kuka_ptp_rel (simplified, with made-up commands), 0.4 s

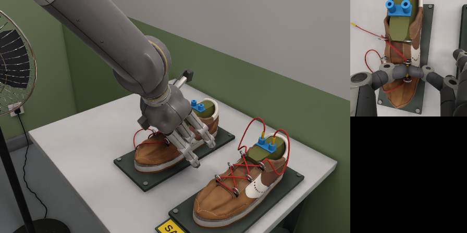R joints 24 18 -3 122 48 23 27, 600 -193 100, 53 2 -85, -24 -95 -18, 0, tips 0 -14 158, 30 94 177, 0 8 160, -30 94 176. Torso joints 684. Camera 36 -491 551, 74 40 -54, 48 -87 3

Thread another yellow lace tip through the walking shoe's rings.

PTP_REL {A1 -13.28, A2 1.38, A3 -11.26, A4 -6.39, A5 -20.05, A6 5.14, A7 17.92}
GRIP(0.1)
SET_thumb({thumb_x 0.0, thumb_y -7.7, thumb_z 5.3})
SET_index({index_x 0.0, index_y -2.2, index_z 0.0})
SET_middle({middle_x 0.0, middle_y 12.0, middle_z 9.3})
SET_ring({ring_x 0.0, ring_y -0.9, ring_z 1.2})
